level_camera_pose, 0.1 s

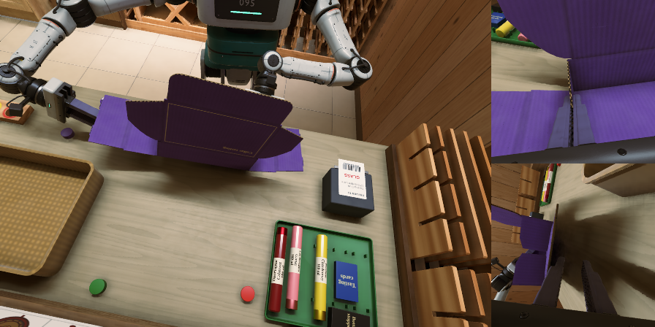R -344 636 452, 88 41 -23, -42 91 1, 30. L 75 664 413, -15 55 -82, -97 -25 1, 2. Base. Camera 1555, 7 88 47, 100 -8 0
R414659363588541477458591501030 L519666353485555418403475501002 B500500500

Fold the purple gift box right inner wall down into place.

R415658362588543480457590500070 L519666353485555418403475501000
